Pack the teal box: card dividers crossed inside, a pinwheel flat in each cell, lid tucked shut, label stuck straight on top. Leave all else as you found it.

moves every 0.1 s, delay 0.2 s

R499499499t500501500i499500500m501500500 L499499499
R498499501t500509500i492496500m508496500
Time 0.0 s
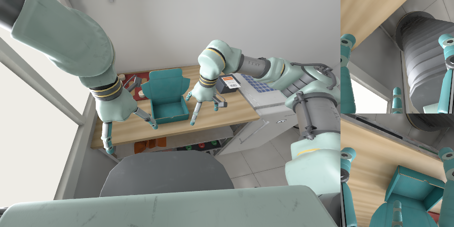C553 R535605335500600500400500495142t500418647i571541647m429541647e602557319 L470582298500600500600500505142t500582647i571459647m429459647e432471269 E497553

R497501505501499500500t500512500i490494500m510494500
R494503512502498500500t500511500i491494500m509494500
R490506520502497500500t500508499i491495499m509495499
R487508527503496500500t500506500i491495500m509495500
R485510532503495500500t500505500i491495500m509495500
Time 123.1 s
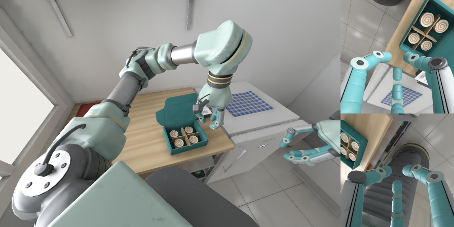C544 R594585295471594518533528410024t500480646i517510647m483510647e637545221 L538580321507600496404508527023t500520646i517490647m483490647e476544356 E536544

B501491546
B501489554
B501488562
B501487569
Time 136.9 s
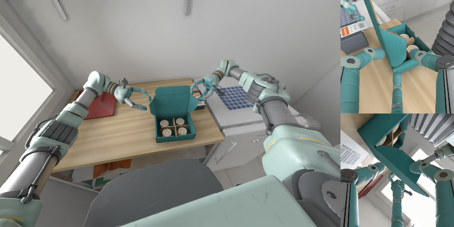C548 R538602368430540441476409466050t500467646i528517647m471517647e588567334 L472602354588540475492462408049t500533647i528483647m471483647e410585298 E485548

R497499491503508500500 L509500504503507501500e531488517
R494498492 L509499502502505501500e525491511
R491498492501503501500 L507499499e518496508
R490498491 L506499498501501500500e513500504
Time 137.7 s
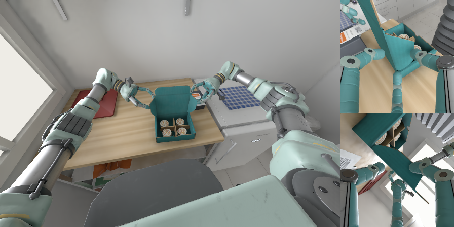C548 R535602364424542449474410465050t500467646i528516647m471517647e601571326 L477602356585542469483466408050t500533647i528483647m471483647e421583304 E485548

R488498493 L508499497t500499499
R488499494i500501500 L510499497
R488499495501501500500 L510499498
R490499496502502500500 L509498498502498500500
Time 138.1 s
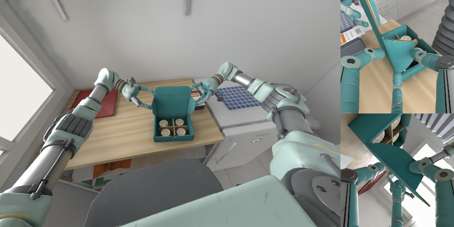C548 R531602362424542449474410465050t500467646i529516647m471517647e602572326 L479602356585542469483466407050t500533647i528483647m471483647e421583304 E485548

R494497496508507502500i499501500 L505496497508493500500
R498495496514512503500 L501494496514488499500
R502492496520517505500 L498493495520483499500
R502491496522520505500i498501500 L496492495523481499500
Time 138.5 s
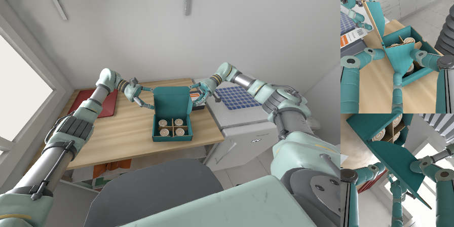C548 R529602361422543454473411462051t500467646i530517647m471517647e603573324 L482602356586543474486470406050t500533646i528483647m471484647e421586303 E485548

R501491496521518505500i497501500 L497492495522482500500
R498492497517515504500 L500493497518485500500
R495494497 L504495498511491500500t500500501
R493497498505505501500t500504500i496499500m504498500 L506497499t500497501i496502500m504502500
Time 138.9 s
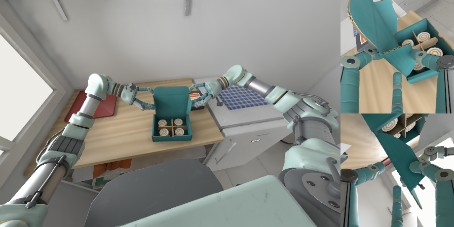C548 R529600361413546482469421448050t500467646i529516646m471517647e617574313 L481600356589546502506494400049t500532646i528483647m471483647e411599293 E485548

R492498497t500512500i489495500m511494500 L507498498t500489501i489506500m511506500
R492499496 L508499497t500488500i489506500
R491499495t500512500i489496500m511494500 L508499496t500499499i497502499m501501499
R491499496t500503500i497500500m503498499 L508499497t500497497i497504497m504504497
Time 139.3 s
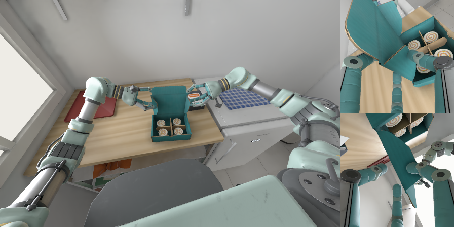C548 R527599361412546490467424444036t500474647i523511646m477513647e621574309 L483599356588546511512501401038t500527647i523486647m476485647e411603290 E485548

R491499498t500505498i493498497m509495496 L507498499
R492499499t500511494i485493492m517491490 L507498501t500492498i495505498m508505498
R492499500t500519489i476489485m525486483 L506498502t500493499i495505499m507504498
R493500500t500518490i478490486m522487485 L505498502t500493499i494504499m506504498
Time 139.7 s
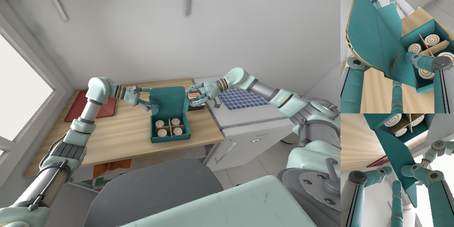C548 R525599361412546490466424445018t500483645i515506644m485508645e620574310 L485599356588546511511501401028t500523645i518489645m480489645e412604290 E485548

R494499501i484493490m516491490 L504499502t500495499i495504498m504504498
R495499501t500507498i491497496m509496496 L503499501t500495499i495504498m504504499
R496499501500500500500t500501500i498501500m502499500 L502499501t500494498i495504497m505504498
R496499500t500496503i505505504m494503504 L501499501t500494498i495504498m505504498
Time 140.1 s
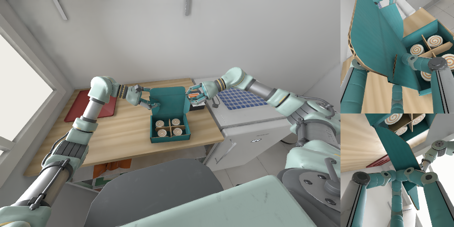C548 R523599361412546490467424445000t500491641i506501640m495502640e619575311 L487599357588546511511501401014t500517644i512493643m486492643e413603291 E485548

Rt500495503i506505505m493504504 Lt500493497i495504498m506504497
R497499499t500496502 Lt500492497i494505498m506505497
Rt500505498i497500500m506497497 Lt500491497i494506497m507506497
Rt500513493i487495492m516491490 Lt500490496i493507496m507507496
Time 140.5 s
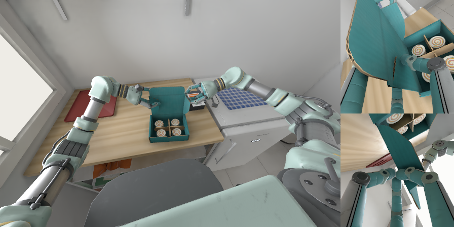C548 R523599362412546490467424445006t500487645i508502642m490505644e618575312 L487599358588546511511501401009t500515644i509494643m490493643e414603292 E485548

Rt500514492i485494490m517491488 Lt500489495i492508495m508509495
Rt500508496i490496494m510495494 Lt500488494i490509494m509510494
R502498499t500493504i509508506m491505505 Lt500487494i490510493m510510493
R507498501t500492504i511509507 Lt500486493i489510492m510511492
R510498502499500500500t500484503i521515506m484509504 Lt500484492i489511492m510512492
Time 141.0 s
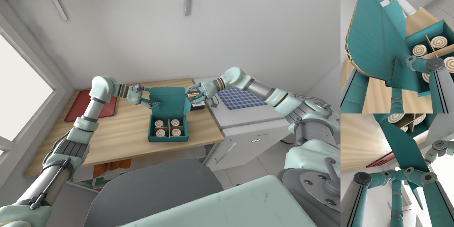C548 R523599362412546490467424445000t500491643i506501641m494502642e618575312 L487599358588546510511501401007t500514644i508494643m491494643e414603292 E485548

R509499502497500500500t500479501i528518503m481511502 Lt500486493i492509494m507511494
R508500500495500500500i526517501 Li493509494
R508500499493500499500t500491500i520513499 Lm506511494
R508500499491499499500i512508498m496503500 Li494509494
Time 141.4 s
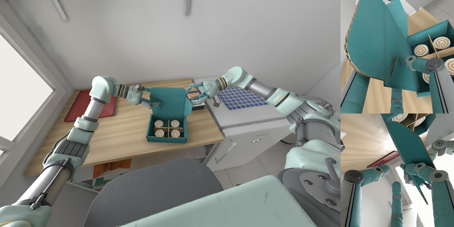C548 R526599363412546489467423446041t500472647i527516648m477512646e618575311 L488599358588546510511501401006t500514644i507495643m492494643e414603292 E485548

R508500498490497498500i505504499m499501500
R506501497490495498500i495497500
R505501495490493498500i489493500 Li494509495m505512494
R503502495490492498500i489492500
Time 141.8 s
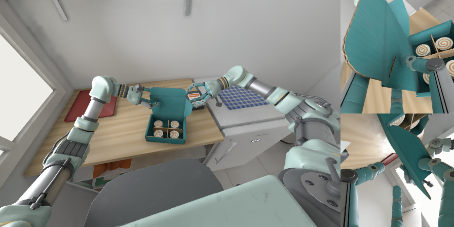C548 R529600363412545483467418454061t500467647i541525646m471516647e618575312 L487599358588546510511501401006t500514644i508495643m492493643e414603292 E485548

R502502494489492498500i492494500
R500502494490491498500
R498502494490491498500 Lt500485493i495510495m504512495
R497502494491492498500
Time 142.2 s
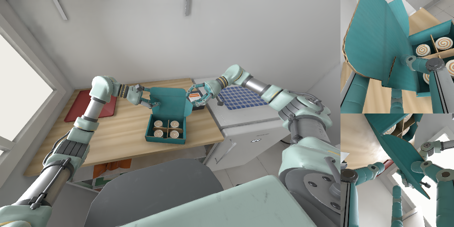C548 R530601361416544470469413461052t500467647i530517646m471516647e614574316 L487599358588546510511501401006t500514644i508495644m492493643e414603292 E485548

R496501495493494499500
R497500496495495499500 Li496509495m503513494
Lt500486493i495510495
Lt500485492i493511494m505515493
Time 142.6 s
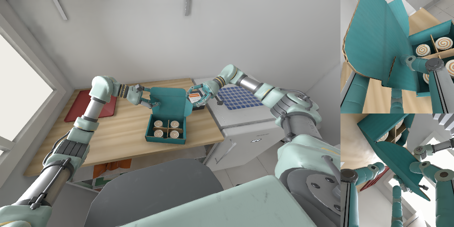C548 R530602359419542458470410467051t500467647i529516647m471516647e609574320 L487599358588546510511501401007t500514645i508495644m491493644e414603292 E485548

Lt500483490i492512492m507516492
Lt500482490i491513492m508516491
Lt500486492i495511494m504515493
Lt500489495i499509497m501511497
hold
R500499499 Lt500485492i498509496m501512496
R500500500 Lt500482490i494511494m505514493
Lt500485492i498509496m501511496
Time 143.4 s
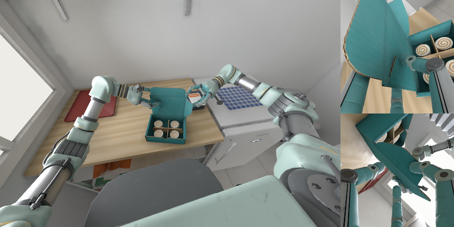C548 R529602359420542456471410468051t500467647i529516647m471516647e608574321 L487599358588546510511501401007t500514645i509495644m491494644e414603292 E485548

Lt500488494
Lt500487493
Lt500484492m501512496
Lt500484491i498510496
R499498499 Lt500485492
R500498501500499500500 L500499499501498500500
R500498504500498500500 L499499498501497500500
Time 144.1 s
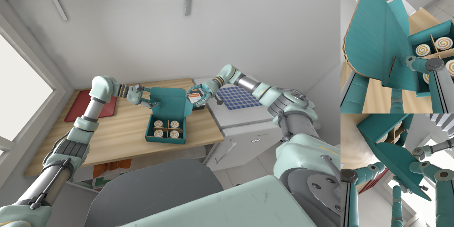C548 R530602359420542456471410468051t500467647i529516647m471516647e607575321 L487599358588546510511501401007t500514644i509495644m491493644e414603292 E485548

R501499509500495500500 L498499498500495500500
R501499513500492500500 L498498498500494500500
R501499516500490500500 L497498498500492500500t500483491i495512495m504514494
R500498516500490499500 L496499499500491500500t500481489i493513493m506515492
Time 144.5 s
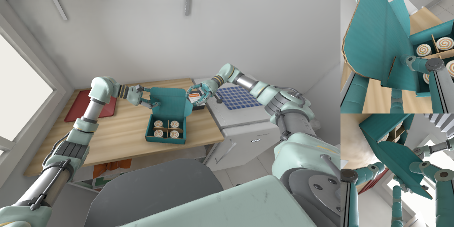C548 R530602362422541453472410467051t500467647i529516647m471516647e605574323 L487599358588546513514501401007t500514644i509495644m491493644e414604291 E485548

R499498514500492499500 L496499498500490500500t500486492i498510496m502512495
R499497510500495500500 L497499498500490500500t500488494m501512496
R499497507500497500500 L498499497500491500500t500486493i497510495m502513495
R499497505501498500500 L498499497501491500500t500483490
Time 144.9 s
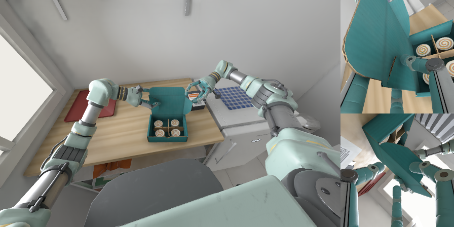C548 R531602367427541445475410465051t500467647i529516647m471516647e594571330 L487599358586546522524501403007t500514644i509495644m491493644e412606288 E485548

R498498504500498500500 L498499497500491500500i497510496
R498498503500498500500 L497499497500491500500t500481489i495511494m504515493
R497498502 L497499498500492499500t500480488i491513492m507517491
R498498501 L498499498500494499500t500484491i496511495m502514494
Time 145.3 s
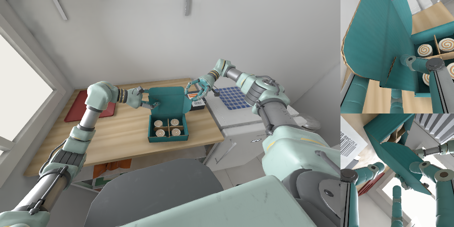C548 R531602370429541443476410464051t500467647i529516647m471516647e587569334 L486599358583546531534501406007t500514644i509495644m492493644e411608286 E485548

Lt500485493m502514495
Lt500482490i494512494m505516493
R499498497 Lt500478487i491513492m508517491
Lt500477485i489514490m510519489
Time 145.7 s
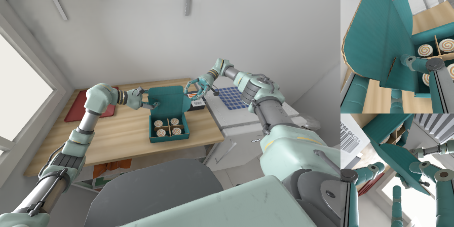C548 R530602371429541442477410464051t500467647i529516647m471516647e584568335 L485599358582545536540501408007t500514644i509495644m492493644e410610284 E485548

Lt500480488m509518489
Li491514491m508518490
hold
hold
R499498495 Lm507519490
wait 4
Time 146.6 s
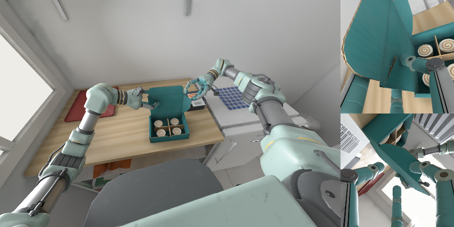C548 R531602371429541442477410464051t500467647i529516647m471516647e584568335 L485599358582546536540501408006t500514644i508496643m492494643e410610284 E485548

R498499494
R498499491501502500500
R498499487501504500500
R497499486501505500500
R496498486501505500500 Li492514492m506519491
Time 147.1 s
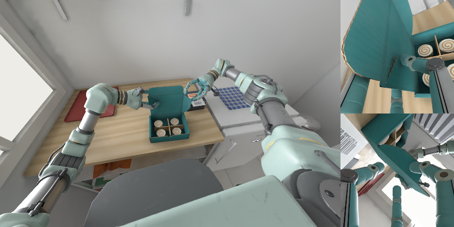C548 R530602369429541443476410464051t500467647i529516647m471516647e586569334 L486599358582545536540501408006t500514644i508496643m492494643e410610284 E485548

R494498488501505500500
R492498490
R491498492
R490498492
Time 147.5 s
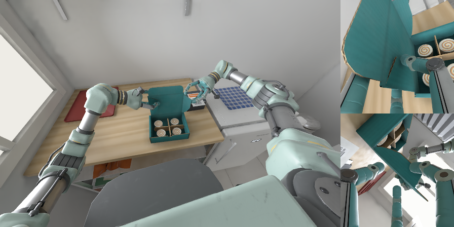C548 R529602366426542448474410464051t500467647i529516647m471516647e595571330 L485599358582546536540501408006t500514644i508496643m492494643e410610284 E485548

R490498492
R490498492
R490498493i498501500 Lt500482490i494513494m504516493
R490499493 Lt500480488i492514492m507518491
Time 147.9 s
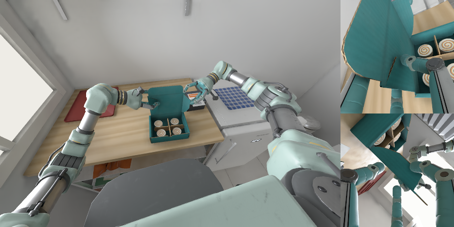C548 R526602364425542448474410464051t500467647i530516647m471516647e597573329 L485599358581546536540501408006t500514644i508496643m492494643e410610284 E485548

R489499494i497501500 L500498498
R489499494 Lm506518491
R488499495i496501500 Li493514492
R490498496
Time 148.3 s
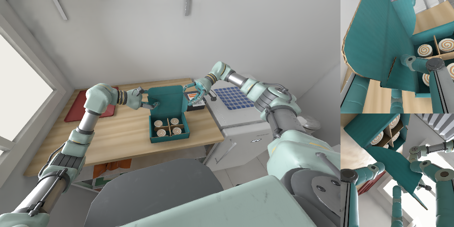C548 R523602362425542448474410464052t500467647i531516647m471516647e597574328 L485599358581546536540501408006t500514644i508496644m492494643e410610284 E485548

R491498497i495501499
hold
Ri495501499
hold
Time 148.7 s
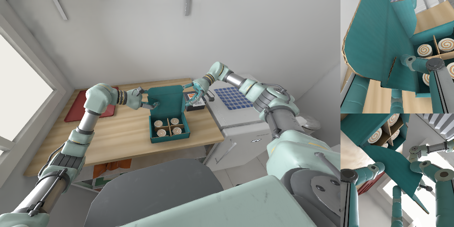C548 R520602361425542448474410464051t500467647i530516647m471516647e596574328 L485599358581546536540501408006t500514644i508496644m492494643e410610284 E485548

hold
R500497498505504501500i495501499
R501496498511508503500
R503493499518514505500m501501500
R504491499522517506500
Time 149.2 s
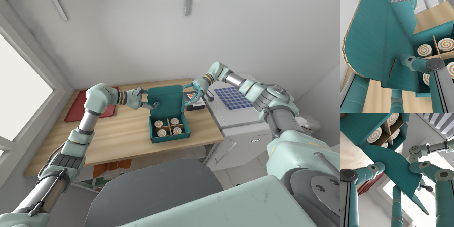C548 R520602361425542449474411464051t500467647i529516647m471516647e597574328 L485599358581546536540501408006t500514644i508496644m492494643e410610283 E485548

R502491499521517506500
R500492498518514506500
R495494499512509504500
R493496499t500504500i499499500
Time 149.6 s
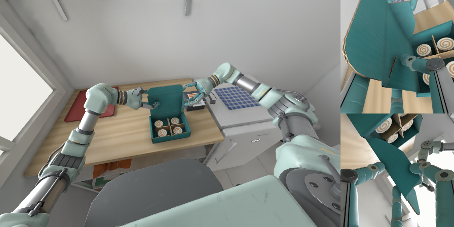C548 R521600362416546472472419449051t500467647i528517646m470516647e609576319 L485599358581546536540501408006t500514644i508496644m492494643e410610284 E485548

R491497498t500512500i500499500
R490498497t500512500m501501500
R490498496t500512500 L500499499
R490498496t500504498i494497498m506498498
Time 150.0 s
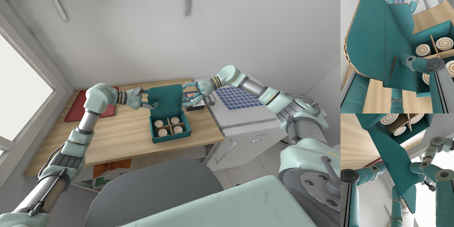C548 R519599363413546484470423443048t500471647i529517646m470515647e613577316 L485599358581546536540501408006t500514644i508496643m492494643e410610284 E485548

R489498496t500505497i491496498m509496498 L502499498501500500500t501479487i494515492
R489499497 Lt501478486
R489499498 Lt501477485i494515492m507518491
R492499500 L502499499t500479487i497512496m507514493
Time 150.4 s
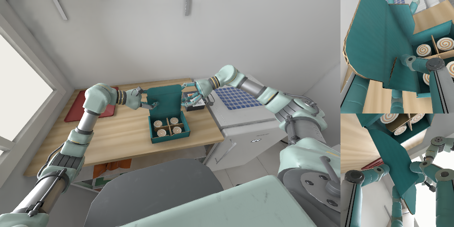C548 R517599362413546484470423443044t500475647i530516646m472515646e613577316 L484599358581546536540501409005t500514644i507496643m492495643e409610283 E485548

R492499500
R492499500
R492499499
R492499499
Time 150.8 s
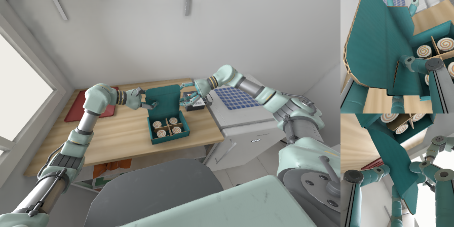C548 R516599363413546484469423443042t500476646i529516647m474513646e612578317 L484599358581546537541502409001t500512643i505498641m492498642e409610283 E485548

hold
hold
Lt500480488i498511497
hold
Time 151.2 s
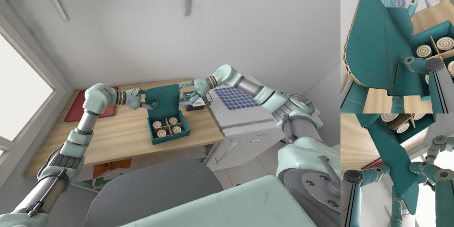C548 R515599364413547485469424443042t500476646i529516647m474513646e611578318 L484599358581546537541502409000t500512643i504498641m492498642e409610283 E485548

hold
R497499498t500503499i493497498m505499498 Li499511497m506513493
R500499499t500498500i496498499m502501499
R503499500t500493501i499500500m499503501
R505499501t500491501i499501500m498504501 Lt500481488i500510497m505512494
R506499502500498500500t500492501i499501500m497504501
R505499504500496500500 Lt500482489m505512495
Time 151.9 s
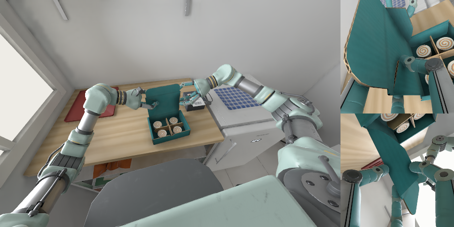C548 R516599364413546484470423443044t500474646i530516647m474513646e611578318 L485599358581546537540502409001t500512643i505498642m492498642e410610284 E485548

R504499505500494500500t500499500m499501500 Li500509498
R503499505500493500500i496499499
R504499505500493500500
R503498505500494500500i494498499
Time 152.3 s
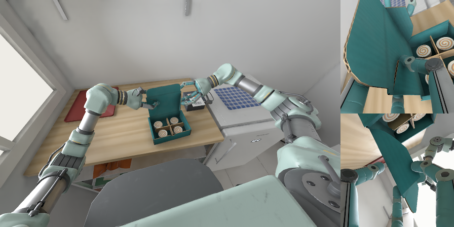C548 R517599365413546481472423442053t500466647i532518647m471517647e610577319 L485599358581546537541502409001t500512643i505498642m492498642e410610284 E485548

R502498503500496500500i494497499 Lt500483490i501509498m504511495
Ri493497499
Ri493497498 Lm504510495
Ri492497498 Lt500484490
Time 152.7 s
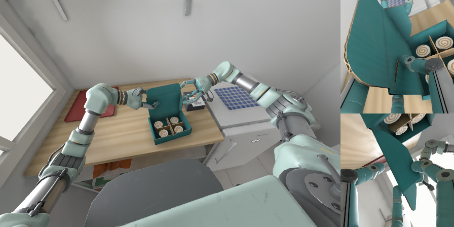C548 R519599367415545474477423441053t500467647i532518647m471517647e606576322 L485599358581545537541501409001t500512644i505498642m492498642e410610284 E485548

Ri492497498m501500500
Ri492497498 Li502508499
R499498500501500500500t500509500i497499499m501500500
R498497502504500501500t500512500i499500500
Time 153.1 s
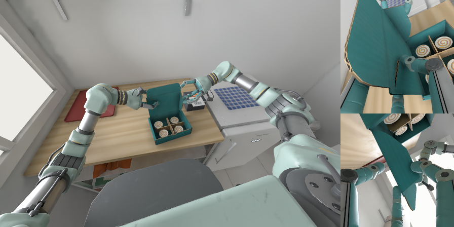C548 R519599367415545474477423441053t500467647i531517647m470517647e606576322 L485599358581545537541501409001t500512644i505498642m492498642e410610284 E485548

R496496502505500501500t500512500
R493496500505501501500t500512500
R491498498504502501500t500503498i490495497m508496498
R489499497t500508494i479488492m518490493 Lt500487494i489506492m513505492
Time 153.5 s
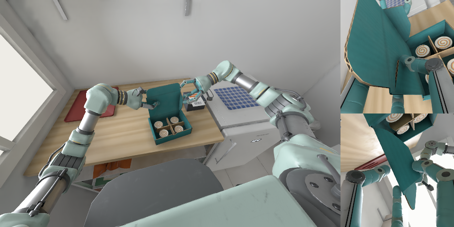C548 R519599368415546475478425438046t500479647i533519648m471517647e606576322 L485599358581545537541501409001t500512644i505498642m492498642e410610284 E485548

R489499497500501500500t500514490i469483485m527485486
R489500497499499500500t500515491i467482484m527486486
R489500497497498499500
R488499497497497500500t500511494m521494489 Li491507494
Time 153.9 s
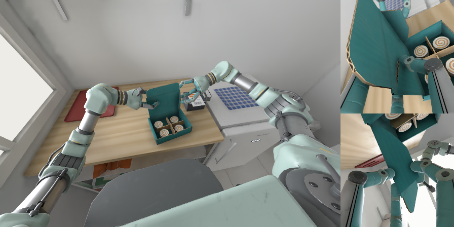C548 R516599368414546477477426437032t500487642i531517647m478507643e606577322 L485599358581545537541501409000t500511644i504497641m493497642e410610284 E485548

R488499497496496499500t500510495m519496490 Lt500489495i492506495m511506494
R488499496495495499500 Lt500490495
R489499496495495499500 Lt500491496i493506495m510506494
R489499496t500507497i470484486m516498493 Lt500492496i494506496m510505494
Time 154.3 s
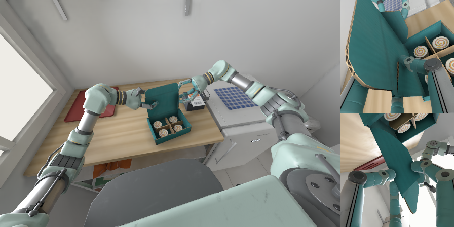C548 R514599368416547474477425438029t500488641i531518647m482504642e603577324 L484599358581546537541501409000t500510644i503496641m493496642e409610283 E485548

R490499496t500504499i475486489m511500496 Lt500493497i495505496m509505495
Rt500502500i477488491m508502498 Li495505497m508505495
Ri476487490m509501497 Lt500494497
Rt500502500i478488491m508502497 Li496505497m508504496
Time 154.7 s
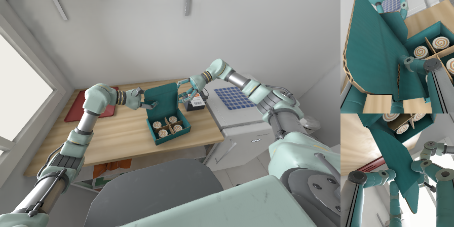C548 R513599368417547470478423440029t500488641i532517647m482504642e600576326 L484599358581546537540501409000t500510643i504496641m492496643e409610283 E485548

Rt500501500i479490492m507503498 Lm507504496
Lt500495498i496505497
Rt500498502i483492494m504504500
Rt500499502i482491494m505504500
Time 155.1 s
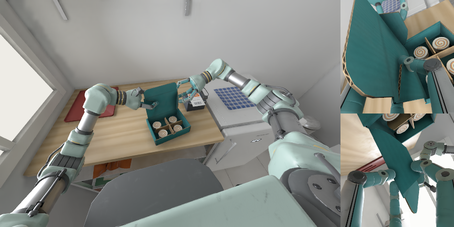C548 R513599368417547470478423440029t500487641i532517647m482504642e600576326 L484599358581546536540501409000t500510643i504495641m492495643e409610283 E485548

Rt500500501i481491493m506503499 Lt500494497m508505496
Rt500499501m504501499 Lm508504496
R498500498t500496502i484493495m501503500
R503499501t500487504i491497497m494507502 Lt500494498i496505498
R507499503t500479505i499501499m489514504 Lm507504496
